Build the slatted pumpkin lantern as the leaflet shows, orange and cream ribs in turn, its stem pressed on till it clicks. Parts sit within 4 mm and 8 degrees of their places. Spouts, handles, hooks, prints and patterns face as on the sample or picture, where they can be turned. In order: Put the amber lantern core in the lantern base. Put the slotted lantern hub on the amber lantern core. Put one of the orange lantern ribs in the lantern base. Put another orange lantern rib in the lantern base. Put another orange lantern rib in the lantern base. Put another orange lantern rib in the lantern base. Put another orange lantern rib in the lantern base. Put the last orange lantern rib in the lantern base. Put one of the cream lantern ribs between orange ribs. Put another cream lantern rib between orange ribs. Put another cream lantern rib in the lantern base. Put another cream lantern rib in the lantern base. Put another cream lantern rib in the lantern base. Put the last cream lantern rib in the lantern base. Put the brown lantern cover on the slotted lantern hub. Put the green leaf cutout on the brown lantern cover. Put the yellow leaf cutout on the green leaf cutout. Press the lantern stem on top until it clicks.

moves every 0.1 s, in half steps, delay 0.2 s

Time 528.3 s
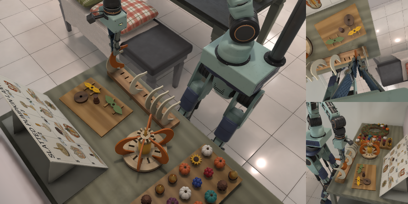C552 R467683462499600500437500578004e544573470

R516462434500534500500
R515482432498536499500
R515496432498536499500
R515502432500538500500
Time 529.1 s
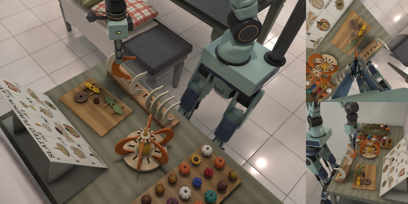C552 R474672434500600500484500599004e552569460

R515506432500536500500e495506482
R516506430498536499500
R516506430498538499500
R515506432499538502500
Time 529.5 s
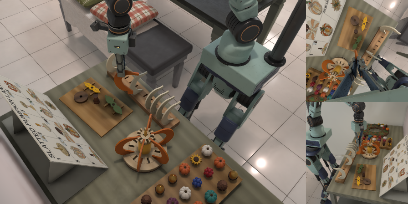C552 R478673419500600500512500599004e551570455

R515508432499536502500
R517512433500536500500
R515520432498536499500
R515534432497536501500
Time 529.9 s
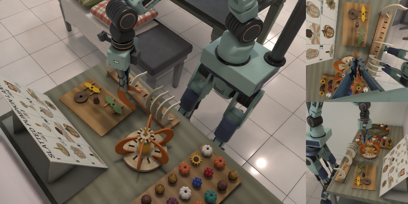C552 R482675403500600500539500592004e550571448

R515550436500534500500
R513562451500526500500
R507568468499518502500
R503556484
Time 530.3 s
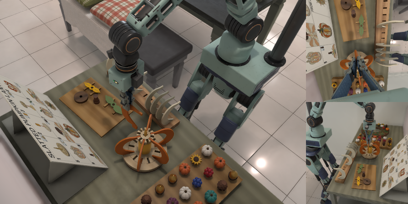C552 R485684389500600500561500579004e548575440

R500536496500504500500
R502520501
R502510501
R500504500
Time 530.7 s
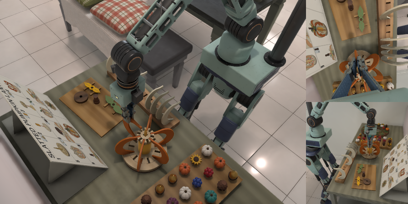C552 R486694386500600500566500575004e544579435

hold
hold
hold
R499508502
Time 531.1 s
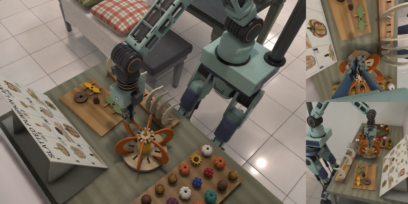C552 R486695386500600500566500575004e544580434

R497516501
R497520501
R500520500
R500516500
R500512500
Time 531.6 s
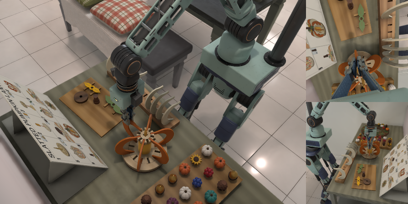C552 R485698386500600500566500575004e543581433

hold
R501502498
hold
hold
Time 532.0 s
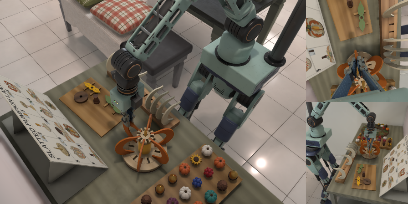C552 R485701386500600500566500575004e542582433

R500500500500500500510
hold
hold
hold
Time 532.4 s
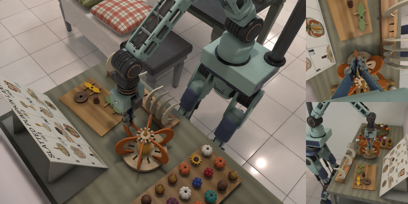C552 R486701386500600500566500575007e542582433

hold
hold
hold
R500476500
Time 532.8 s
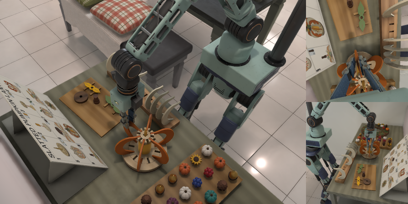C552 R486701386500600500566500575016e542582433

R499452502
R497438505499496502500
R495440515500492500500
R490450540500480500500
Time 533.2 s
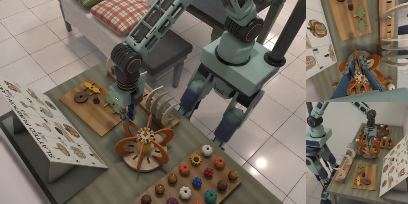C552 R485694386499600500566500575016e544580434

R484462561500470500500
R481476573501466498500
R479486576501462498500
R479494576501462498500e496490545
